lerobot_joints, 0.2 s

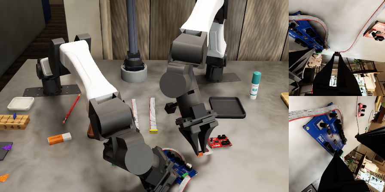R joints 21 65 44 43 45 21, 537 26 16, 6 79 -61, -24 61 76, 0. L joints 32 36 76 45 118 31, 500 95 49, 54 22 -81, -14 98 17, 14. Camera 1047 -132 550, -85 14 -52, 16 99 0
{"right_j1.pos": 21.1, "right_j2.pos": 64.9, "right_j3.pos": 43.8, "right_j4.pos": 42.5, "right_j5.pos": 44.5, "right_j6.pos": 20.9, "right_grip.pos": 0, "left_j1.pos": 32.1, "left_j2.pos": 36.1, "left_j3.pos": 76.2, "left_j4.pos": 44.7, "left_j5.pos": 118.0, "left_j6.pos": 31.3, "left_grip.pos": 19}

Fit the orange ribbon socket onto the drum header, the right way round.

{"right_j1.pos": 21.1, "right_j2.pos": 64.9, "right_j3.pos": 43.8, "right_j4.pos": 42.5, "right_j5.pos": 44.5, "right_j6.pos": 20.9, "right_grip.pos": 0, "left_j1.pos": 32.1, "left_j2.pos": 35.5, "left_j3.pos": 76.0, "left_j4.pos": 44.7, "left_j5.pos": 113.9, "left_j6.pos": 24.8, "left_grip.pos": 5}
